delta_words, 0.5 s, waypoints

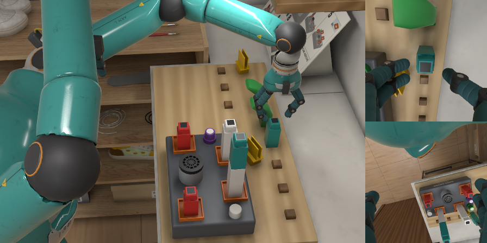R -181 629 699, 0 100 0, 14 0 99, 126, tips 0 -75 146, 12 74 147, -12 74 147. L 238 903 932, 0 100 0, 100 0 7, 44, tips 0 31 145, 12 -30 147, -12 -30 147. Base. Camera 1030, 0 71 71, 100 0 0

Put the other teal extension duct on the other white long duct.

R right 0 L left 1 down 55 near 2 cw 1 close 1t500499500i500500500m500500500
